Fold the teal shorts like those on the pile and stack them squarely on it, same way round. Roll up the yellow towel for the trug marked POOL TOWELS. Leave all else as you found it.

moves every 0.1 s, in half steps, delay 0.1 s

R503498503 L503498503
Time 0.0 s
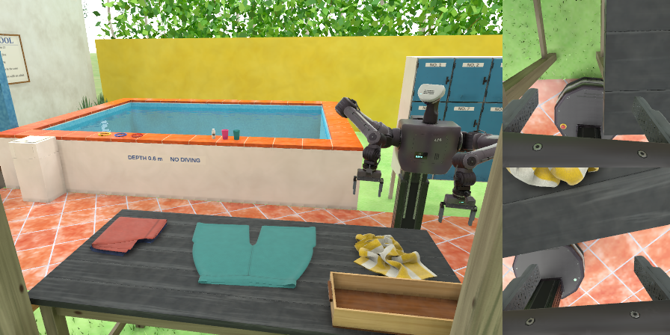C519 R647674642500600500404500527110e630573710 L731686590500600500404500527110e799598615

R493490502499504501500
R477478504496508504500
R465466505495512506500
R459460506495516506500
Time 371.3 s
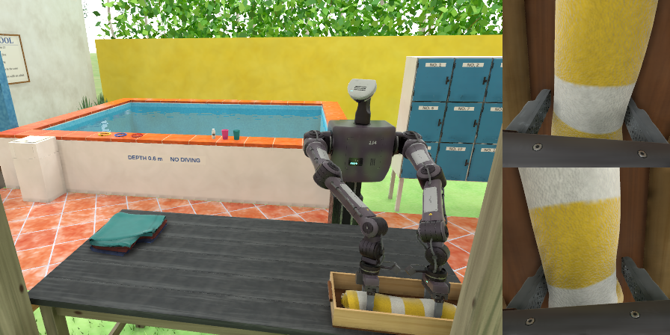C519 R604716493496597478485477404088e578618572 L657716484497597478515522596088e682620567

R500494508
R499494507 L502494510
R497496509
hold
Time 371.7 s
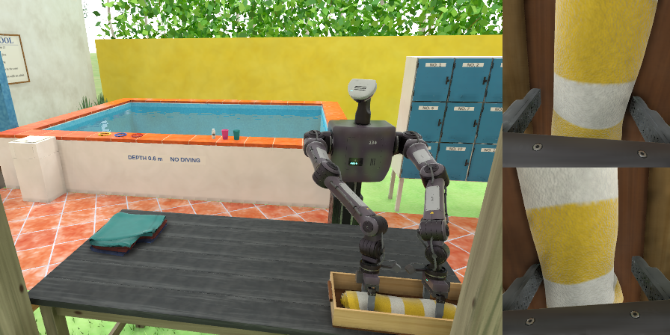C519 R604715494496597478485477404104e577617572 L658715485497597478515522596104e684618567

hold
R499492504 L500492508
R499480507 L500480511
R499468510 L502468510
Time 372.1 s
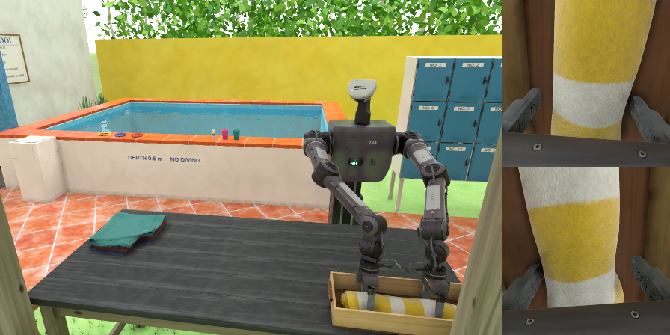C519 R604714494496597478485477404104e576617572 L658714485497597478515522596104e685618566

R500460511 L502460510
R500456511 L502458516
R499454513 L503454514
R500452514 L505452515
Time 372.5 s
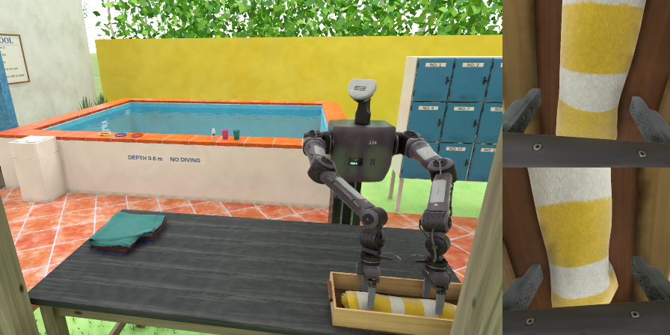C519 R604707495496597478485477404104e571612571 L658707487497597478515523596104e691612566

R501452517e487470502 L503450517
R498450520500500500503e483468498 L508450518500500500503
R495450523e480470503 L511450521
R491452524 L516452524e528470505
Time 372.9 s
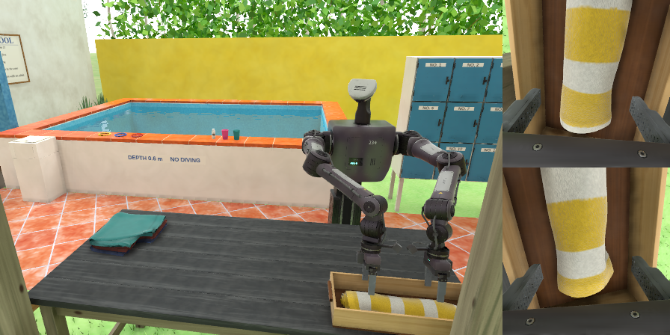C519 R604696498496597477485477404104e565604571 L659696489497597478515523596104e699605566

R487452526 L518452522e529466508
R484456529 L522456523501500501504
R483460530 L523460525
R483460530 L523460522
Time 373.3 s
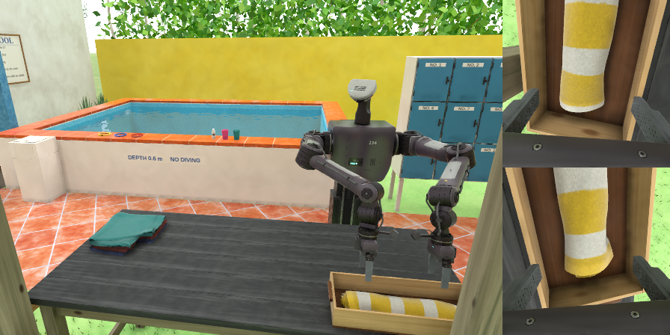C519 R602686503496597477485477404107e558598573 L663686494496597478515523596108e708598568

R483464530 L525464523
R483468527501500499503e479476511 L522468520
R485474525e486476509 L520474519
R489482517500500500500e490482507 L516482515
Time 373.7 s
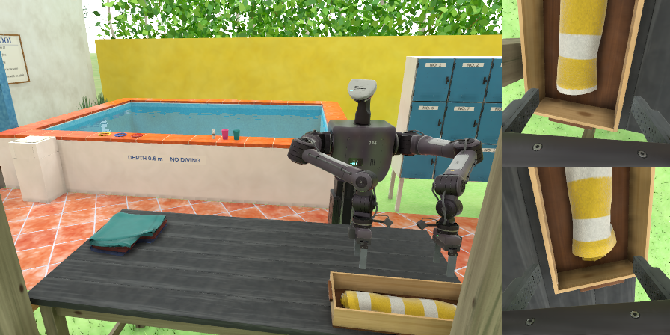C519 R598678509497597478485477404107e550593576 L668678498496597478515522596108e715594571

R493492510 L507492510
hold
R499500501
hold
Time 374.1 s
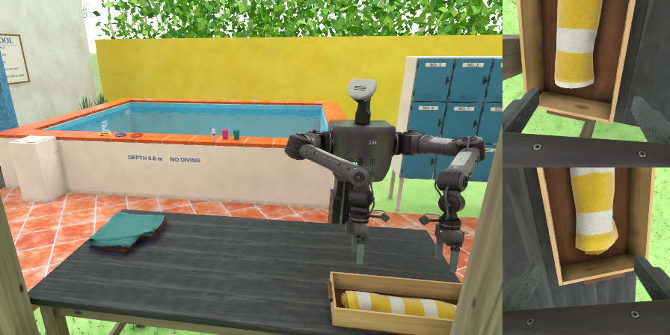C519 R596676511497597478485477404110e548590578 L670676500496597478515522596108e718592572

hold
hold
hold
R495496520 L501496520
R490494540503500500500 L500494538501500499500
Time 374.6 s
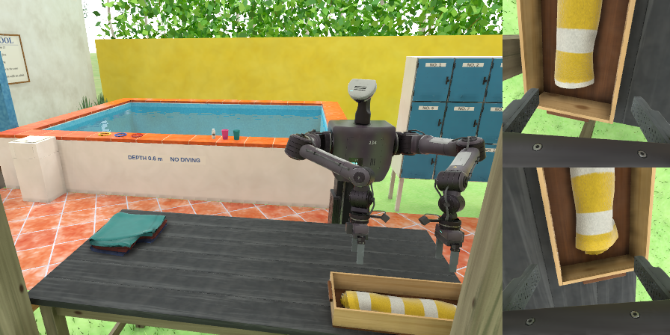C519 R596676512497597478485477404110e548590578 L670676500496597478515522596108e718592572

R488492554e476480516 L498492552
R486492561503500500500e472474521 L496490560503500500500
R484492570504500498500e465486522 L499490568e522490515
R481492573e463490525 L500492571504500498500e520478516
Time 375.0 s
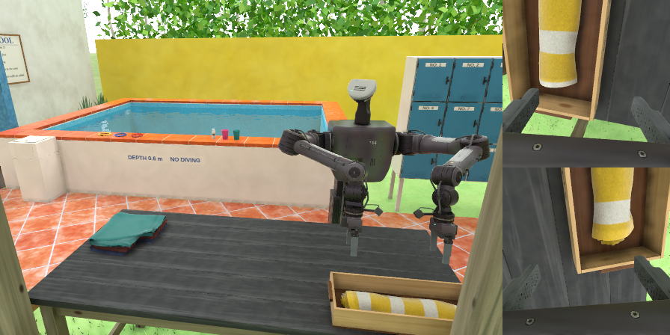C519 R594675524497598480485479403110e542586582 L670674512497598480515521597108e724591575

R481492576504500498500e468480528 L498492572506500500500e520480516
R481490576506500500500e471478528 L497492574506500500500e518478516
R481492576e468488528 L498492575e513476518
R483492574504500498500 L500492571504500498500e513484515
